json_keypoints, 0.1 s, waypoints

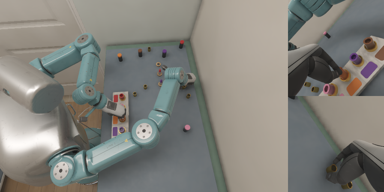R 764 -157 31, 0 0 -100, 98 -18 0, 17, tips 15 24 125, 16 69 125, 6 43 74. L 374 -129 77, 1 -1 -100, -76 64 -2, 0, tips 8 -45 121, 18 -44 121, 7 -45 63. Base. Camera 357 -405 799, 22 38 -90, 83 -55 -3
{"right": {"points": [764.5, -157.9, 151.1, 746.2, -154.1, 31.1, 782.5, -160.6, 31.0], "thumb": [15.0, 24.3, 124.7], "index": [15.6, 69.1, 125.5], "middle": [6.4, 43.4, 74.3]}, "left": {"points": [372.1, -128.2, 197.2, 366.1, -123.0, 77.1, 381.4, -135.9, 77.4], "thumb": [8.1, -45.5, 121.2], "index": [18.2, -43.5, 121.1], "middle": [6.7, -45.2, 62.8]}, "base": [0.0, 0.0, 0.000]}

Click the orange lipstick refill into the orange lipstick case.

{"right": {"points": [764.3, -158.1, 151.7, 746.2, -154.4, 31.8, 782.1, -160.8, 31.7], "thumb": [15.2, 24.3, 124.8], "index": [15.5, 69.1, 125.5], "middle": [6.3, 43.6, 74.2]}, "left": {"points": [366.3, -125.7, 213.0, 360.0, -120.1, 92.9, 375.6, -133.3, 93.2], "thumb": [16.0, -55.3, 118.2], "index": [19.3, -38.9, 118.8], "middle": [6.6, -44.8, 62.2]}, "base": [-0.3, -0.1, -0.001]}
